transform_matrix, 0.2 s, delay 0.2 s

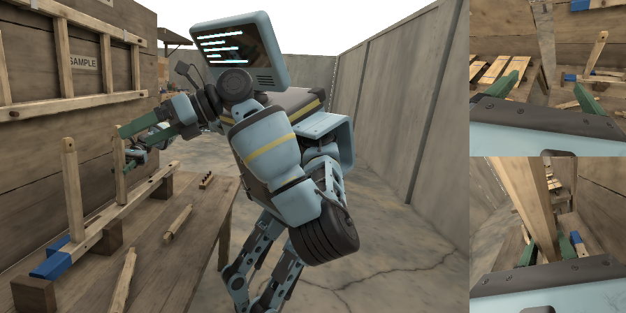R 524 -299 266, 62 72 -30, 75 -66 0, 38. L 551 218 506, 80 -37 -46, -55 -77 -33, 110. Base. Camera 662 749 620, -51 -82 -27, -85 52 6
right matrix: 0.202 0.755 0.624 0.524 0.229 -0.656 0.719 -0.299 0.952 -0.002 -0.305 0.266; gripper: 0.038
left matrix: 0.235 -0.546 0.804 0.551 -0.518 -0.770 -0.371 0.218 0.822 -0.330 -0.464 0.506; gripper: 0.110
base: 0.000 0.000 0.000

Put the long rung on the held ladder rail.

right matrix: 0.201 0.755 0.624 0.524 0.228 -0.656 0.720 -0.299 0.953 -0.002 -0.304 0.255; gripper: 0.000
left matrix: 0.235 -0.546 0.804 0.551 -0.518 -0.770 -0.372 0.218 0.822 -0.330 -0.464 0.506
